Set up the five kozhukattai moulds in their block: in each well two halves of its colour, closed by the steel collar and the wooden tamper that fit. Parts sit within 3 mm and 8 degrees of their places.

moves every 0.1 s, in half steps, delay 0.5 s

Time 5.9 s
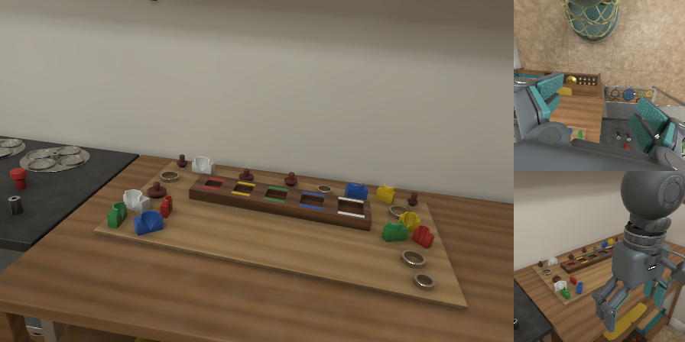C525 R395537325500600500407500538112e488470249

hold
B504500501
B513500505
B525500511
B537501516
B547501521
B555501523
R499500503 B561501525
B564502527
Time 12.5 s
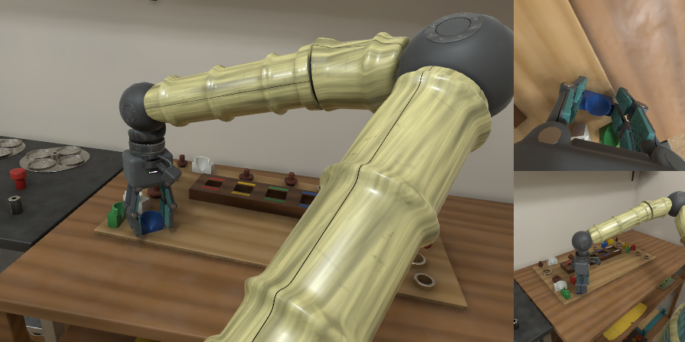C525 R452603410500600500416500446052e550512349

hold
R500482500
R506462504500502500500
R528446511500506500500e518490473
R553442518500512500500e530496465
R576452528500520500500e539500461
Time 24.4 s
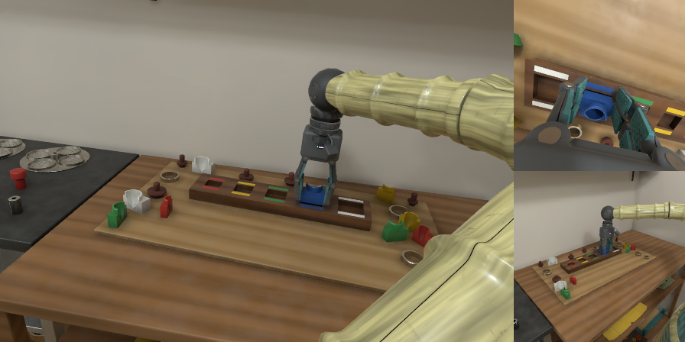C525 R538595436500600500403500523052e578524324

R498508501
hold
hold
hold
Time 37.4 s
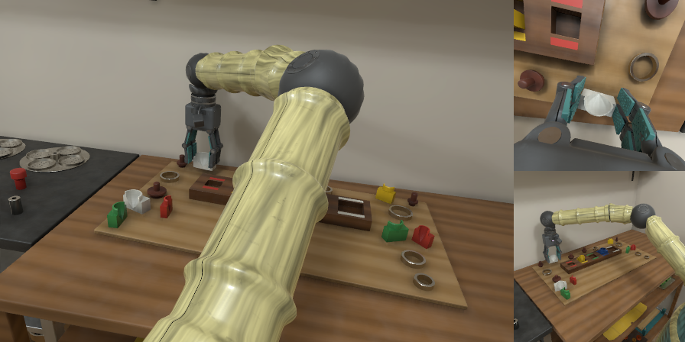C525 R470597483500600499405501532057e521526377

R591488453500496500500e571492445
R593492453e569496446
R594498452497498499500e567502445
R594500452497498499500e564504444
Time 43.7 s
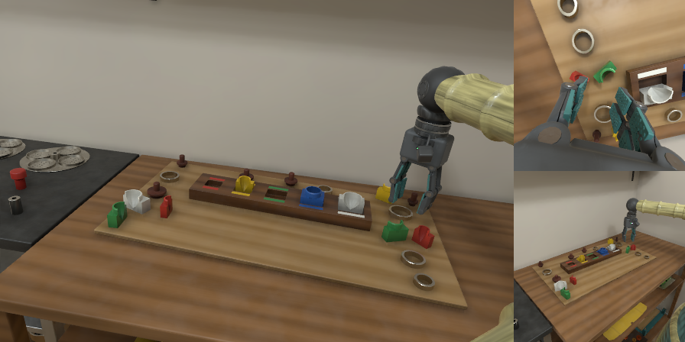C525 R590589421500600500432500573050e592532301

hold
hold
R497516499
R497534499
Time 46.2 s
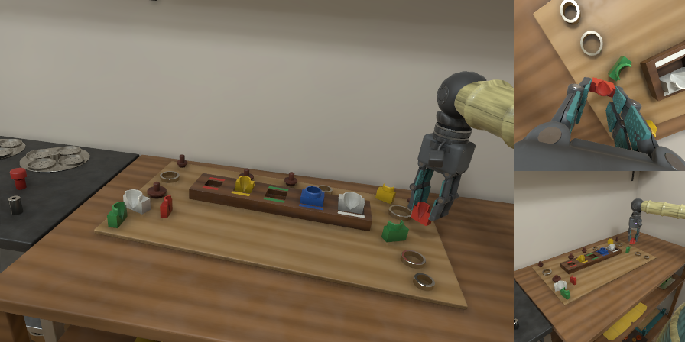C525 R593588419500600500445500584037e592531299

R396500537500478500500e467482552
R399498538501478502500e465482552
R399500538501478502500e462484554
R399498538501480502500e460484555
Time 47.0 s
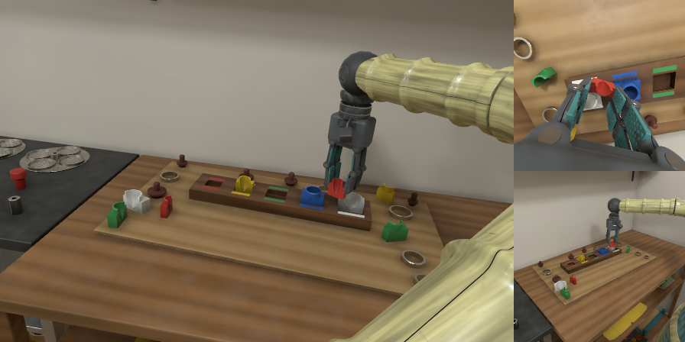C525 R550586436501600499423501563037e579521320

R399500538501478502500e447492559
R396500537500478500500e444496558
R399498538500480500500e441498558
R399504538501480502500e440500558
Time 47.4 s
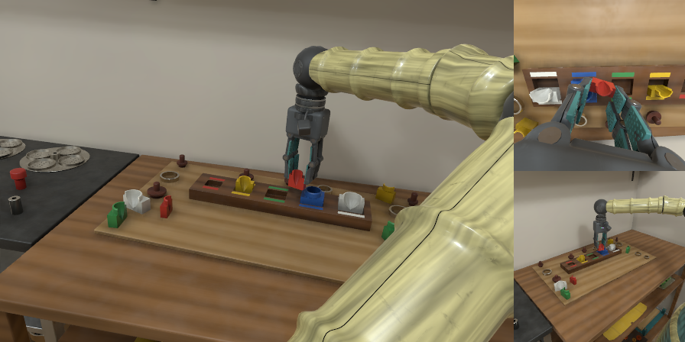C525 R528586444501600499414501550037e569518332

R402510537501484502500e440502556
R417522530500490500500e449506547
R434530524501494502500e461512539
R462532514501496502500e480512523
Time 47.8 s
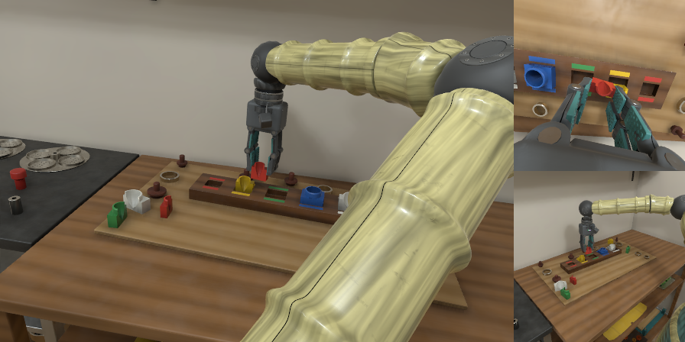C525 R506586453501600499406501535037e558516345

R489528505e496512511
R500516500
hold
hold
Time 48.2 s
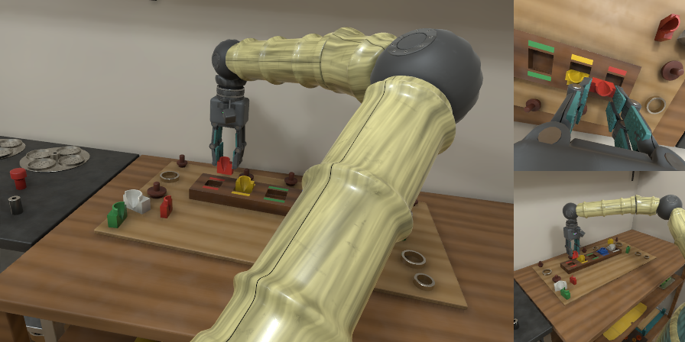C525 R486588460501600499403501524037e545516358

hold
hold
hold
hold
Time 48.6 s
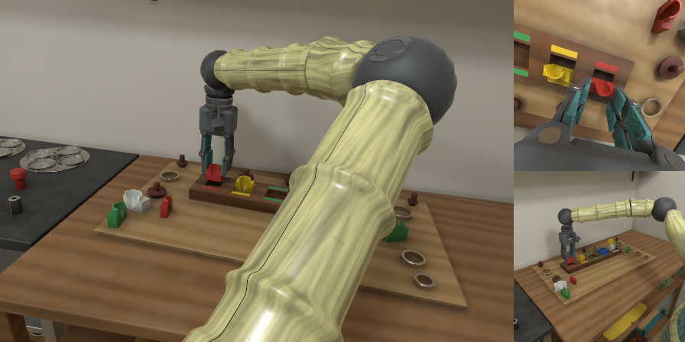C525 R481594462500600499403500522037e542519361

R501500497
hold
hold
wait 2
R500504500502500499500
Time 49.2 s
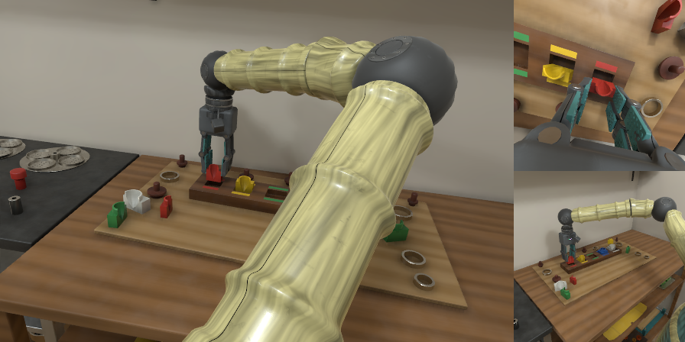C525 R481594462500600499403500522037e542519361

R499508503501500497500
R499510503
R498510501
R500510500
R501510502
R501510502
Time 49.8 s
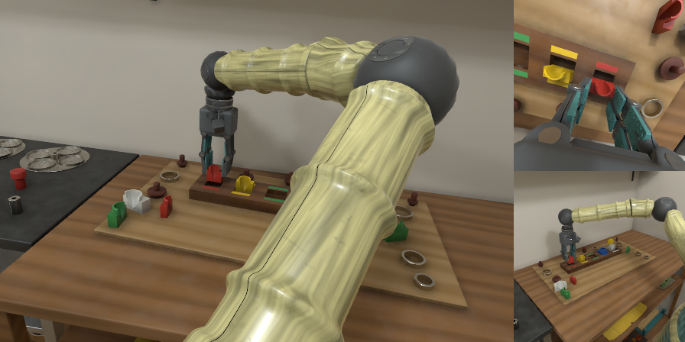C525 R481594462500600500403500523037e542519361

R500508500
R500506500
R500506500
R500506500
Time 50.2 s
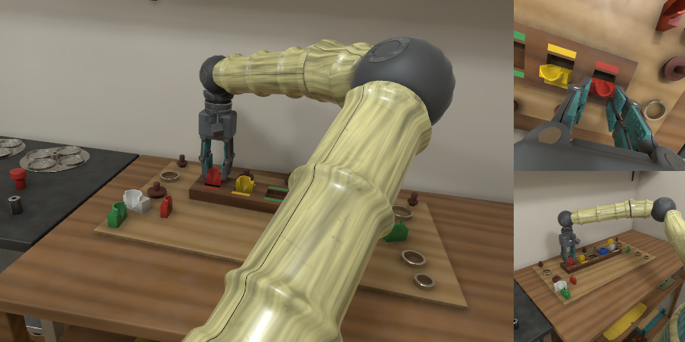C525 R481597462501600500403501523037e542519362

hold
hold
R500502500500500500510
R500502500500500500508
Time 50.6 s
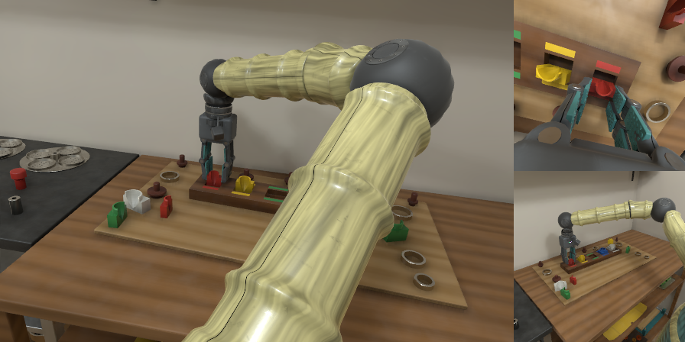C525 R481599463501600499403501522037e542520362

hold
hold
R498494501
R500478500e503496496
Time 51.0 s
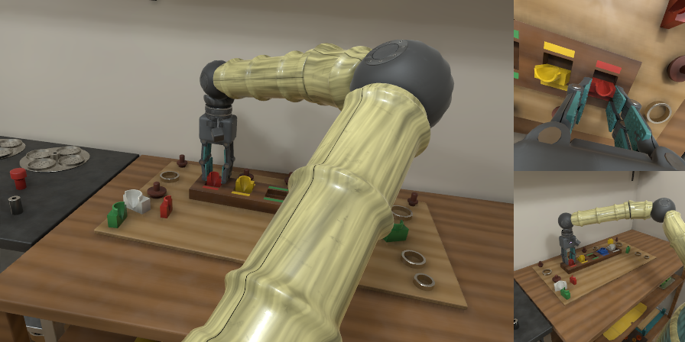C525 R481599463501600500403501523037e542520362

R499462498e501490493
R493450495e497484490
R482450486500494500515
R463466469500478500500
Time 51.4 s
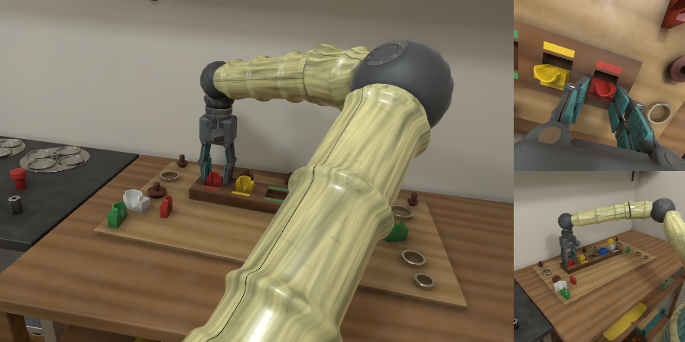C525 R481599463501600500403501523045e542520362

R443484452500462500500
R437496448500450500500e502496495
R440498449500442500500e504504500
R443500452500440500500e504506503
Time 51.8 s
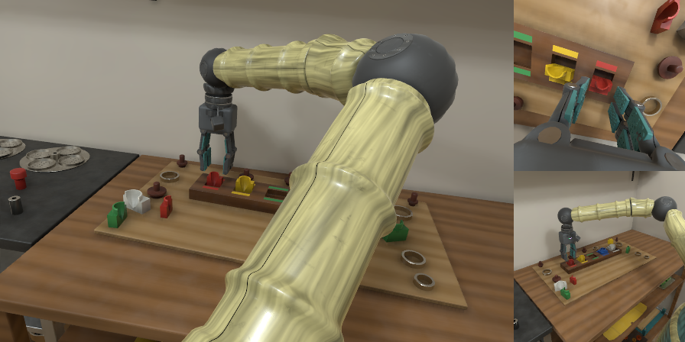C525 R480591462501600500402501522046e542518361

R443500452498440501500e500504504
R441500451498440501500e496506506
R441500451498440501500e495508509
R441500453498440501500e494508510
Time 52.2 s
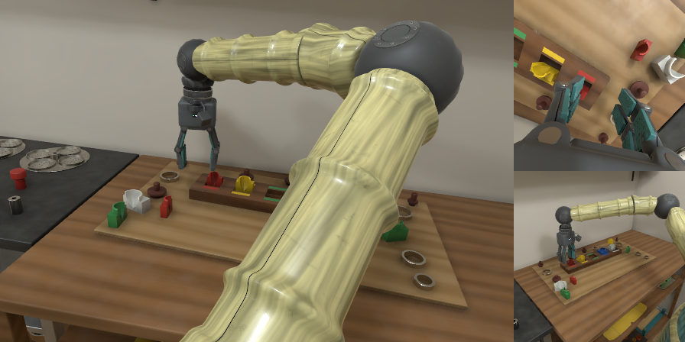C525 R469588453501600500400501492060e541515359

R441500453498438501500e492506511
R441500451500440500500e493508512
R442500450498440501500e491510513
R443504452498440501500e487510515
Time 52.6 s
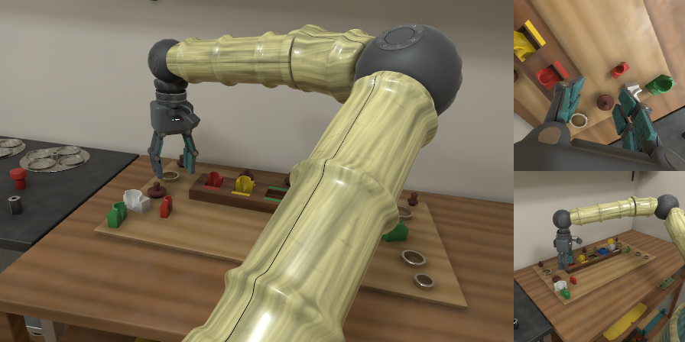C525 R456588442501600500414501448060e542516359

R444510454498442501500e486512518
R448518457498454501500e485514519
R455524462498466501500e485514519
R471526476500480500500
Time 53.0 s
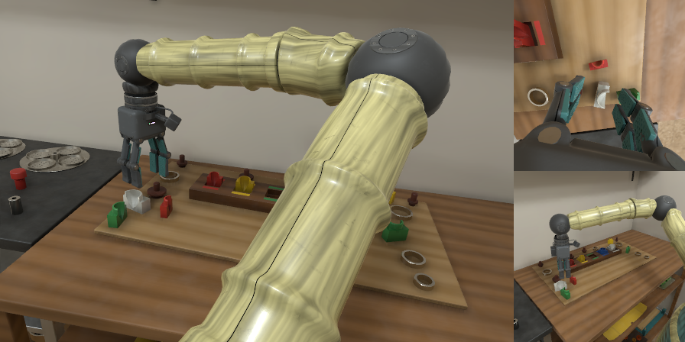C525 R443588432501600500446501416060e540517361

R488522488500492500500
R496514497
hold
R500500500
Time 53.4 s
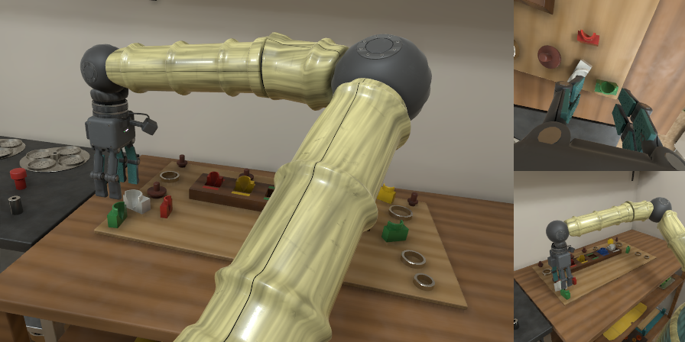C525 R432591422501600500482500402060e537519365

hold
R499502498
R497520499
R497534499
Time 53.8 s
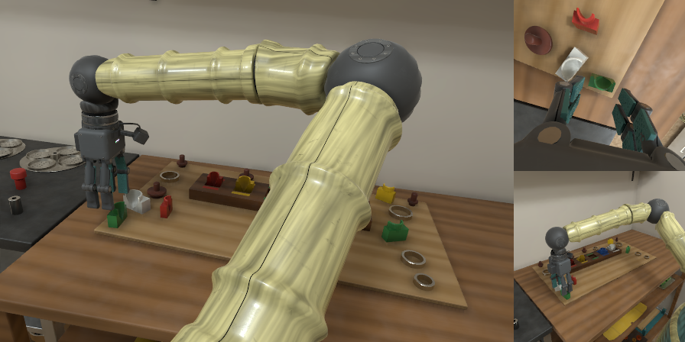C525 R429595420501600500489500401060e535521367

R498536501e503518510
R500528500501500502481e504518509
R500516500e504510505
R500504500500500500500
hold
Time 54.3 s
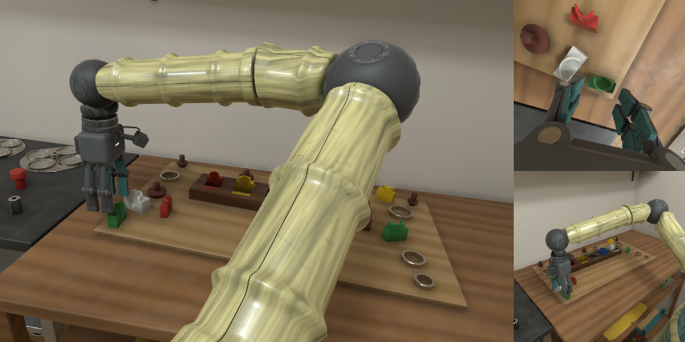C525 R429597420501600500489500401060e535521367

R500496500
R499478498500500500494
R503458501500502500500
R517440507500504500500e511482481
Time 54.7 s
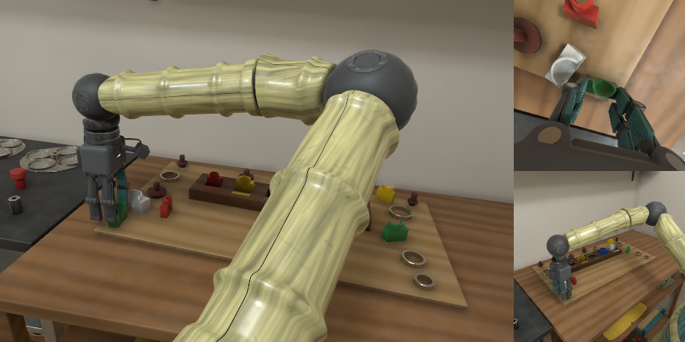C525 R429602420500600500489500401047e535524369

R538436515500512500500e524484473
R570452526500528500500e539486465
R593470535500544500500e550490460
R601488538500556500500e550496460
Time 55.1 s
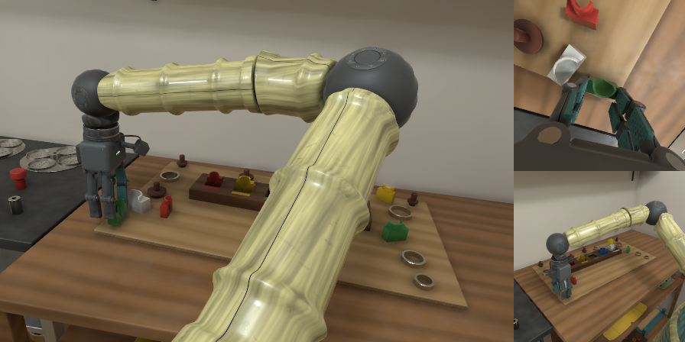C525 R429599420501600500489500401047e535523369

R602496539499560498500e546498462
R602498539501562497500e542498464
R604500540501562497500e541498465
R604500540502562499500e536498465
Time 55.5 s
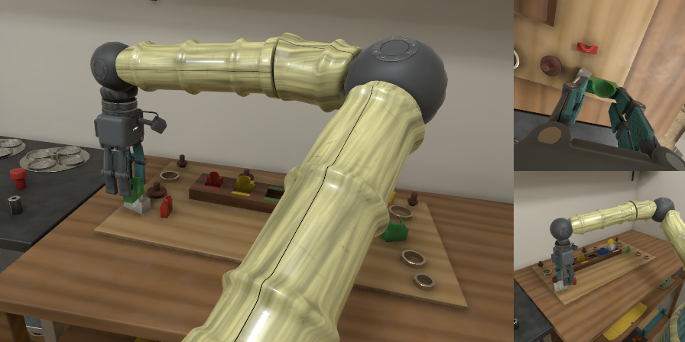C525 R440588424500600500474500404047e540519363

R602498539500562500500e532500469
R602498539499562498500e529502473
R603500539501562497500e525502474
R603500539501562497500e523502478
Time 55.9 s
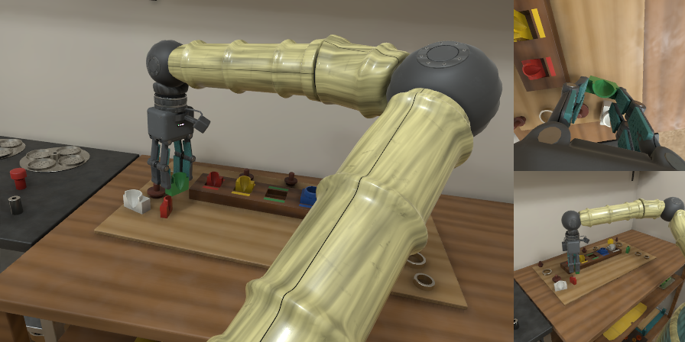C525 R462587432500600499434500425047e551519354

R603498539501560497500e520502481
R602500541502558499500e515504486
R597506539502554499500e513508489
R586516534499540498500e512512497
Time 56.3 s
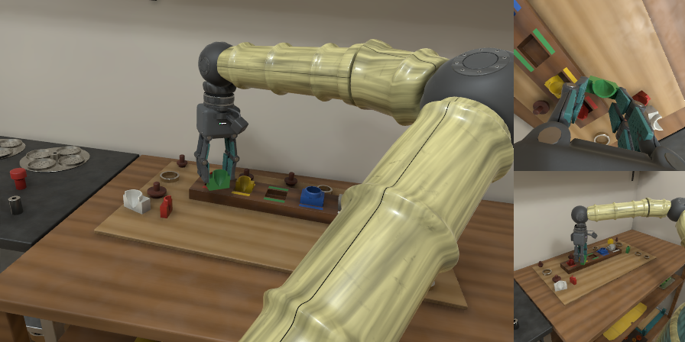C525 R485587441500600499407499463047e558519348

R568526525499522498500e512516501
R536530514502510499500
R512526505
R500514500
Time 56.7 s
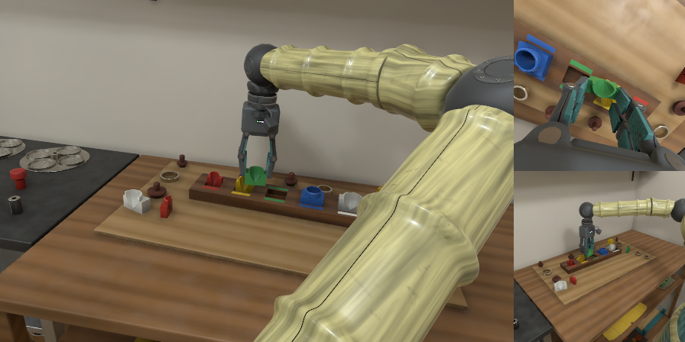C525 R508587449500600500400500507047e563520344

hold
hold
hold
hold
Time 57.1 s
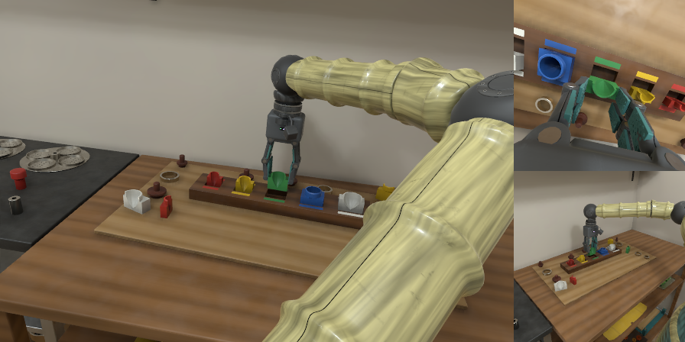C525 R520593454500600500403500523047e565524343

hold
R496498500
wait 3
R500500500
R498504501
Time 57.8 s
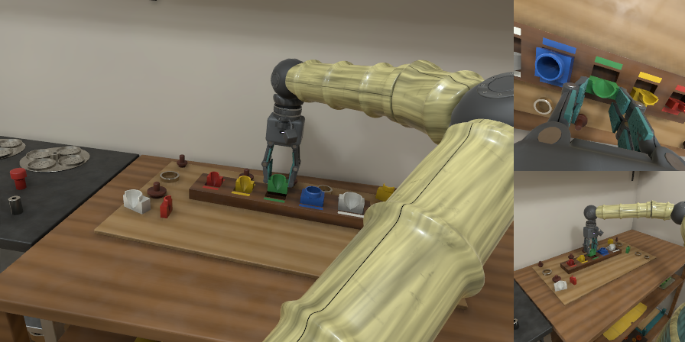C525 R520594454500600500403500523047e566524343

R498506501498500501500
R498508501
R500510500
R500512500
R499512503
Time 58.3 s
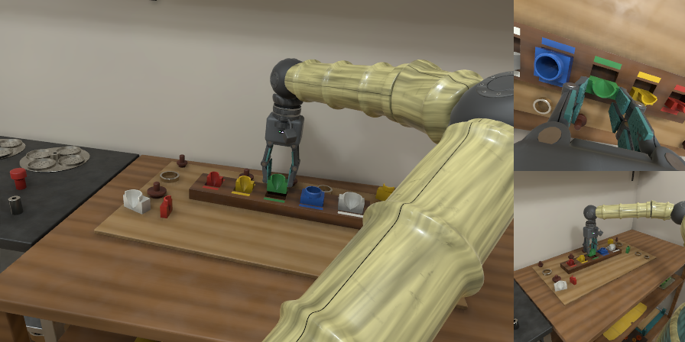C525 R520594454500600500403500523047e566524343

R499510503
R498506501
R498506501
R498506501
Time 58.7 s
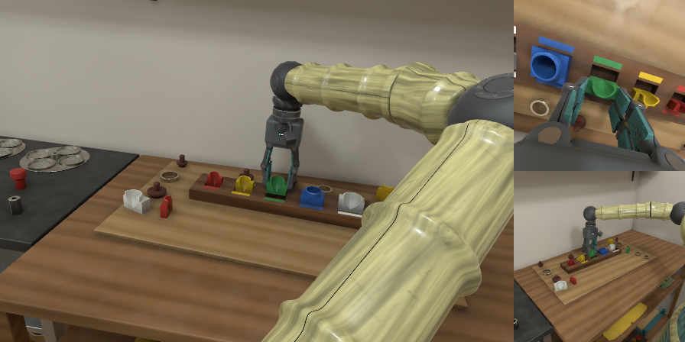C525 R520596454500600499403500523047e565525344

hold
hold
R500502500500500500510
R500502500500500500508
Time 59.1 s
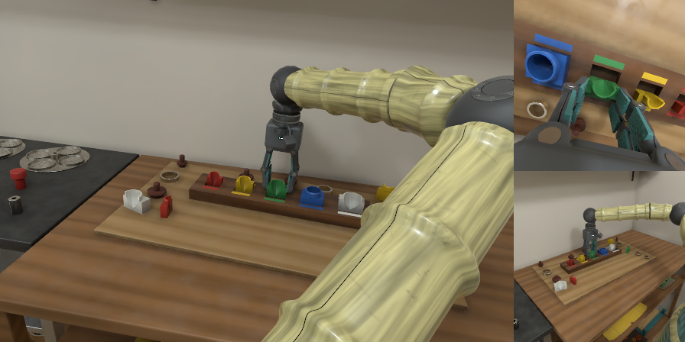C525 R520598454500600499403500523047e565525345

hold
R497498499
hold
R499484498e502500499
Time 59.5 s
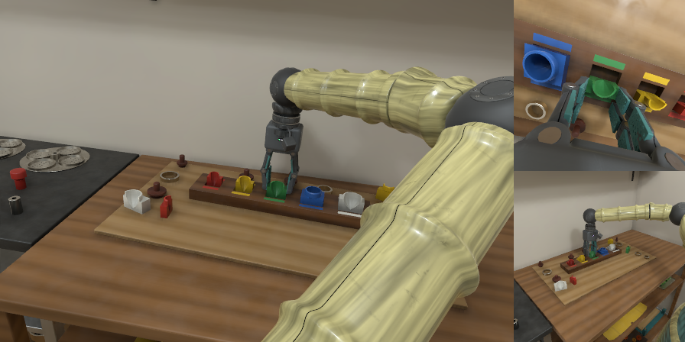C525 R520599454500600499403500523047e565526345

R500466500e500494496
R504450500e496486493
R509442500e496482491
R537454502500504500500e505492487
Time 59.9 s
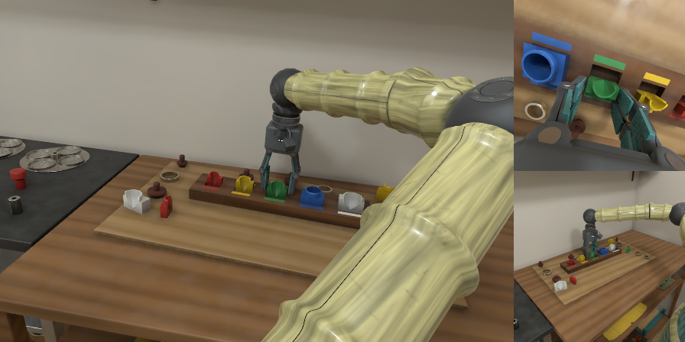C525 R520599454500600499403500523055e565526345

R573476504500510500500e516504483
R601494506500518500500e523512480
R608498507500522500500e523512482
R605498506499524498500e520514486
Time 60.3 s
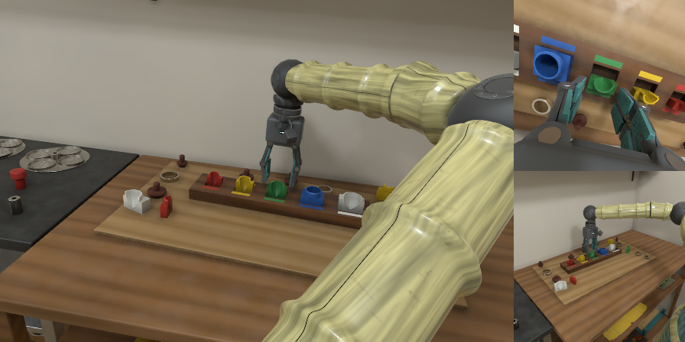C525 R520593454500600499403500523055e565524344

R607500506501526497500e519514489
R608502507501526497500e516514488
R607500506499524498500e513516494
R607502506499524498500e511518499
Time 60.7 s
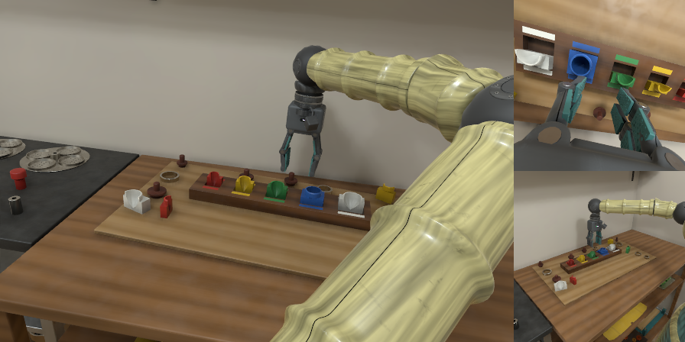C525 R534587455500600499405500530055e568524340

R605508506502526499500
R595518507502522499500
R579526506501516497500
R551530504499510498500
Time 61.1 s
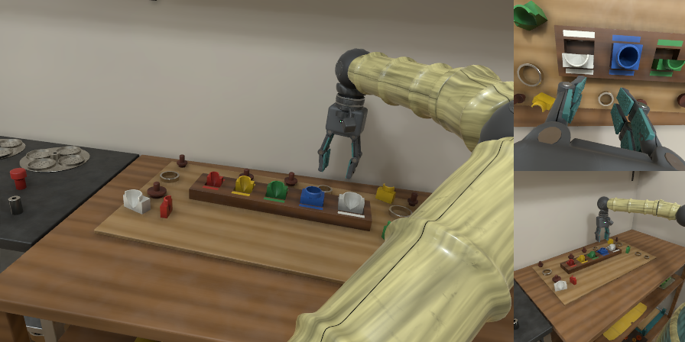C525 R558587456500600499412500547055e572527338

R523528502
R507518501
R500506500501500497500
hold
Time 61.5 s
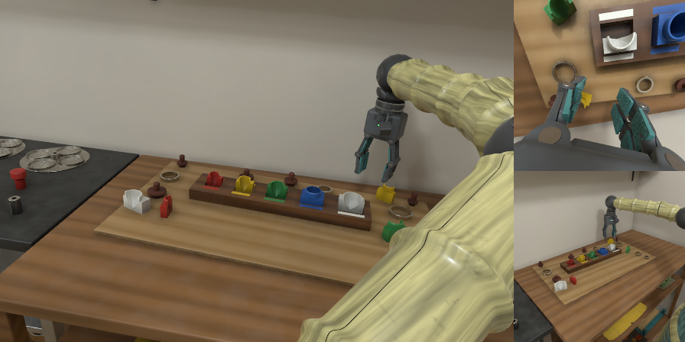C525 R581589457499600499422500562055e574531338

hold
R497516499e508512498
R497534499e510518497
R498540501e507516496
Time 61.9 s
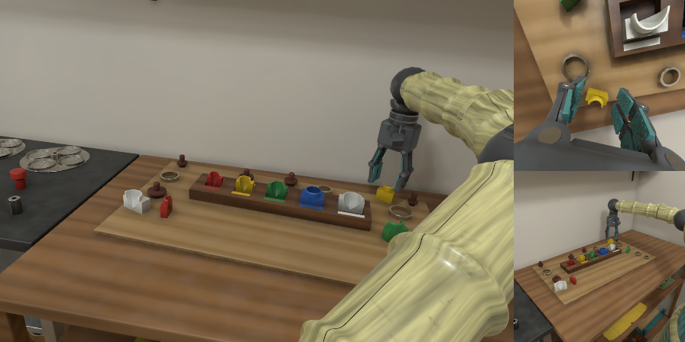C525 R588595458500600499424501566055e575534339

R498530501e504512500
R497514499
hold
hold
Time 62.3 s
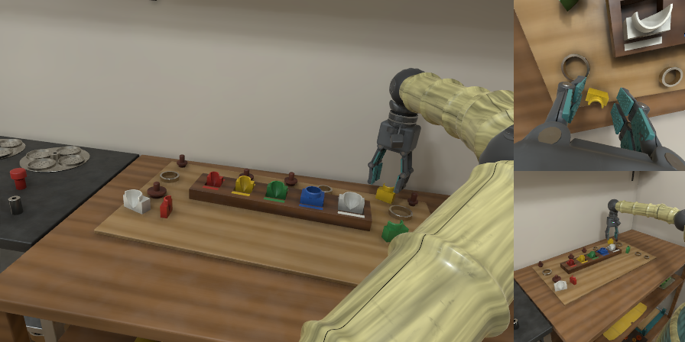C525 R588596458501600499424501566055e575535339

R500498500500500500481
hold
hold
hold
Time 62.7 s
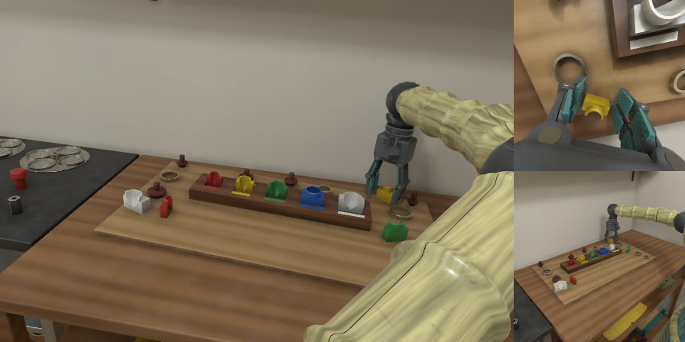C525 R588603458500600499424501566055e576538339

R497496499
R497480499500500500493
R492460497500498500504
R471440496500496500500
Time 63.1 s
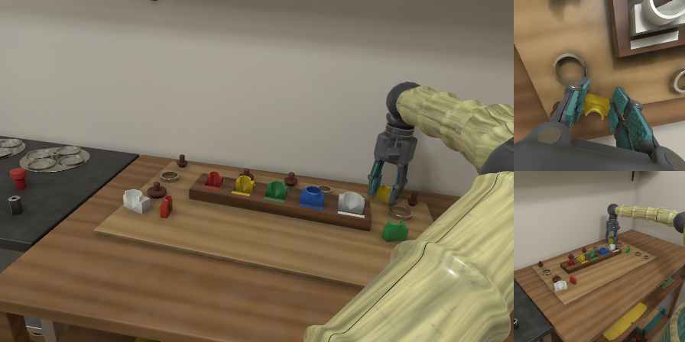C525 R588603458500600499424501566042e576538339

R450430493500492500500e490468489
R426436489500488500500e493468486
R409452487500486500500e493470486
R402466486500484500500e492472488
R397476486498482501500e490476494
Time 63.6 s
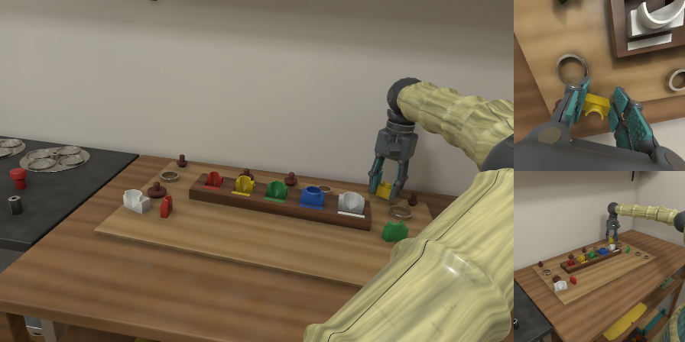C525 R587599458500600499424501565042e576536339

R395484486498482501500e489480496
R395490486498484501500e488484499
R395494485499484503500
R396496484501482502500
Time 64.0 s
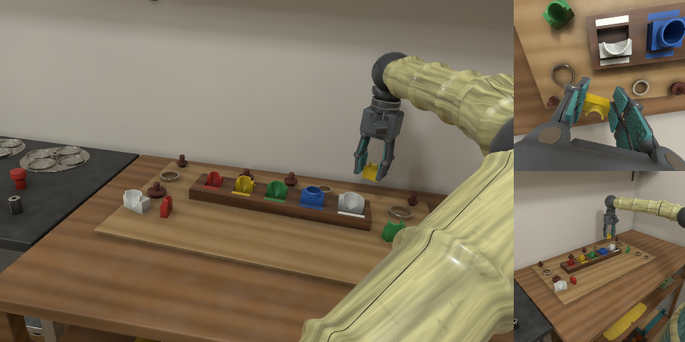C525 R573586456501600500419501559042e574529336

R395498485500482500500e484484508
R395500486498484501500e482488513
R395502486499484503500e479488517
R397500486499484503500e475484517
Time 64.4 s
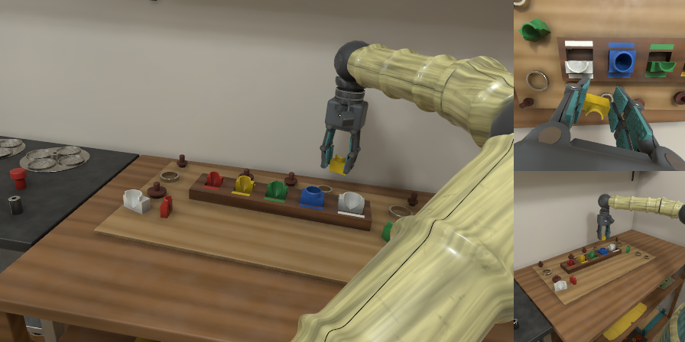C525 R551582453501600499412501548042e572524335

R396498484500484500500e472484520
R397500486500486500500e470484521
R412508488500490500500e475490521
R430516489
